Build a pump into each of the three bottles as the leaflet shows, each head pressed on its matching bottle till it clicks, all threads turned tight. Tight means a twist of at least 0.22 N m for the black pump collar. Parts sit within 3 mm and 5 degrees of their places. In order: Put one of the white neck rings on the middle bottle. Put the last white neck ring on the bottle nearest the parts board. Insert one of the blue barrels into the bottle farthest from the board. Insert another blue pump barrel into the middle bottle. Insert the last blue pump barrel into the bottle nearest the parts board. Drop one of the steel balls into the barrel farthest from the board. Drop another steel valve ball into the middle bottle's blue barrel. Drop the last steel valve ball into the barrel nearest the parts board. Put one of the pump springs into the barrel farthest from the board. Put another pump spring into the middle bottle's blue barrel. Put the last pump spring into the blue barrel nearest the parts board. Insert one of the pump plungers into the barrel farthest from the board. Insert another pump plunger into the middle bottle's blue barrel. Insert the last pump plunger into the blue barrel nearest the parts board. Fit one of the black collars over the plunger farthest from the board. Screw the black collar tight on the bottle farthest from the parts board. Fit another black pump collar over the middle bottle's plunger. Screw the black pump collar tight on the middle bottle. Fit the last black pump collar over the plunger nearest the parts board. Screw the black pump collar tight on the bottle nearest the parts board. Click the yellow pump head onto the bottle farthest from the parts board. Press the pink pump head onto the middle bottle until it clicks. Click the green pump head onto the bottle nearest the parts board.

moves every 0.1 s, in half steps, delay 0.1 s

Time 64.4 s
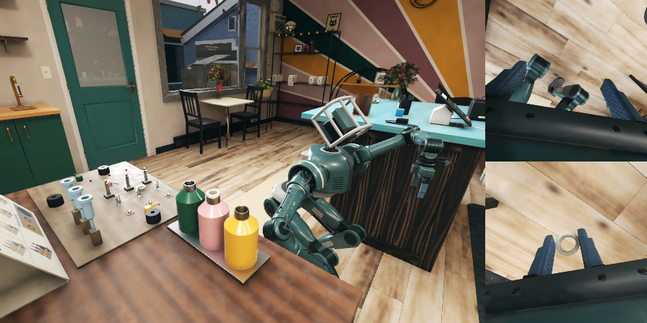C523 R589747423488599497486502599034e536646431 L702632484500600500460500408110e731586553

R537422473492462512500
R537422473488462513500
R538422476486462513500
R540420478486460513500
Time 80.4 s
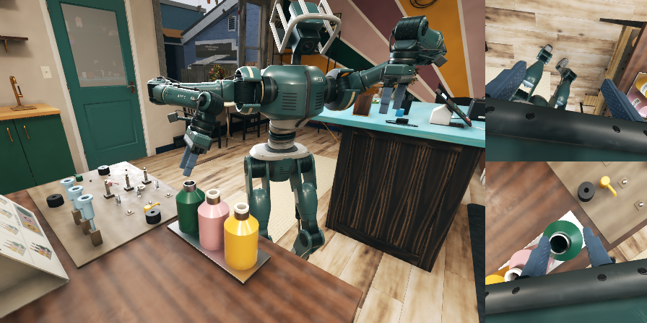C523 R457577414462591484463501593048e426525476 L614532430500600500426500433110e668486481

R409532584505542485500e496508620 Le501500498
R411534582503542484500e507504612
R412536580503544484500e513504606
R412538578501542484500e520508595
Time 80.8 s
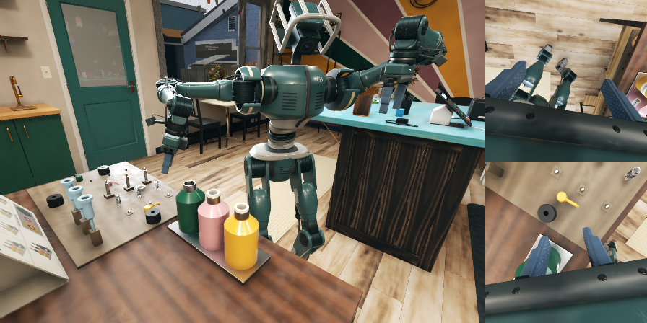C523 R437585432471596498494500600048e425527501 L614532430500600500426500433110e668486481

R412542578498542485500e525512586
R414544579496542484500e527510579
R415548575496542484500e526514562
R416552573496542486500e523520549
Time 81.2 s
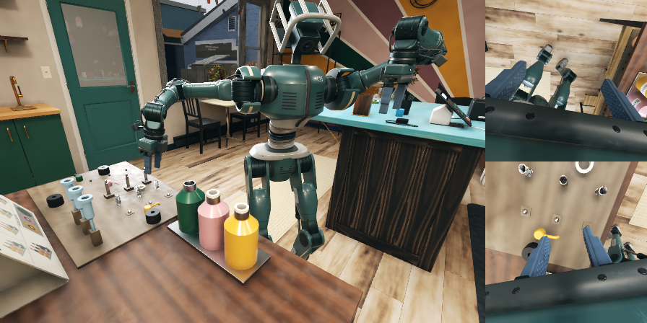C523 R419594449484599504525500597048e431529521 L614532430500600500426500433110e668486481

R421558571494542486500
R429564563493540488500
R441562551493536490500
R460554536494528492500
